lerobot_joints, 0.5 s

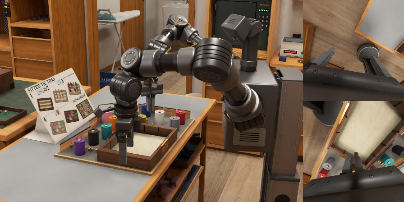R joints 123 30 -116 119 -69 21 -125, 462 -211 190, 0 0 -100, 85 53 0, 8. L joints -22 136 22 103 -71 39 128, 449 474 304, 0 0 -100, 0 -100 0, 110. Torso joints 739. Base. Camera 227 1646 894, 12 -93 -34, -99 -12 0
{"right_j1.pos": 122.7, "right_j2.pos": 29.8, "right_j3.pos": -115.8, "right_j4.pos": 119.0, "right_j5.pos": -68.8, "right_j6.pos": 20.7, "right_j7.pos": -125.3, "right_grip.pos": 7, "left_j1.pos": -22.2, "left_j2.pos": 135.9, "left_j3.pos": 22.4, "left_j4.pos": 103.2, "left_j5.pos": -71.0, "left_j6.pos": 38.6, "left_j7.pos": 128.2, "left_grip.pos": 100, "t1.pos": 739.1, "forward.pos": 0.0, "left.pos": 0.0, "turn_left.pos": 0.0}

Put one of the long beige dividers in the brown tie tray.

{"right_j1.pos": 117.2, "right_j2.pos": 37.2, "right_j3.pos": -121.6, "right_j4.pos": 105.9, "right_j5.pos": -70.2, "right_j6.pos": 16.6, "right_j7.pos": -124.5, "right_grip.pos": 8, "left_j1.pos": -22.3, "left_j2.pos": 136.0, "left_j3.pos": 22.4, "left_j4.pos": 103.2, "left_j5.pos": -71.0, "left_j6.pos": 38.6, "left_j7.pos": 128.2, "left_grip.pos": 100, "t1.pos": 739.1, "forward.pos": 0.0, "left.pos": 0.0, "turn_left.pos": 0.0}
